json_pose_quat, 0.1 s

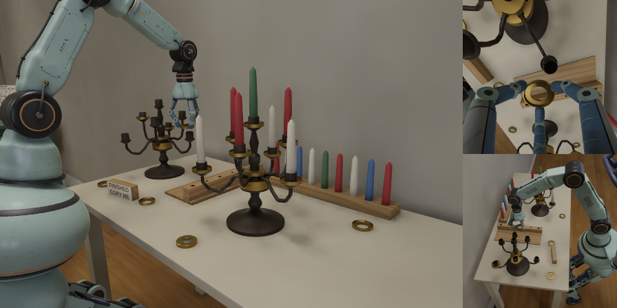R 455 -115 945, -1 1 -100, 48 -88 -1, 48, tips 0 -32 146, 25 15 146, -31 18 146. Base. Camera -542 -919 1172, 82 51 -26, 52 -85 -3
{"arm": {"position": [0.455, -0.115, 0.945], "rotation": [0.004, -0.969, -0.248, 0.002], "gripper": 0.048, "thumb": [0.000, -0.032, 0.146], "index": [0.025, 0.015, 0.146], "middle": [-0.031, 0.018, 0.146]}, "base": [0.000, 0.000, 0.000]}

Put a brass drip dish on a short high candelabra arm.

{"arm": {"position": [0.482, -0.090, 0.959], "rotation": [0.007, -0.969, -0.248, -0.004], "gripper": 0.034, "thumb": [0.000, -0.026, 0.145], "index": [0.017, 0.010, 0.143], "middle": [-0.022, 0.012, 0.144]}}
